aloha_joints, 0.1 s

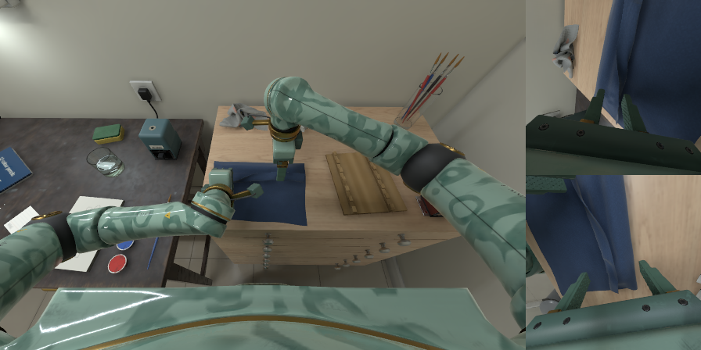R joints 67 16 -68 94 108 -130 26, 462 -47 889, -1 0 -100, 100 0 -1, 85. L joints 43 32 -80 128 32 -115 29, 423 95 858, 74 -1 -67, -67 0 -74, 30. Torso joints 317. Base. Head 0 58. Camera 143 0 1338, 53 0 -85, 0 -100 0
[0.756, 0.562, -1.392, 2.235, 0.550, -2.007, 0.500, 0.28, 1.161, 0.282, -1.183, 1.649, 1.876, -2.268, 0.455, 0.77, 0.317, 0.000, 0.000, 0.000, 0.001, 1.013]

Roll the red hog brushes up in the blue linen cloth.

[0.753, 0.549, -1.344, 2.260, 0.688, -2.085, 0.505, 0.33, 1.157, 0.282, -1.179, 1.643, 1.870, -2.265, 0.445, 0.74, 0.318, 0.000, 0.000, 0.000, 0.001, 1.013]
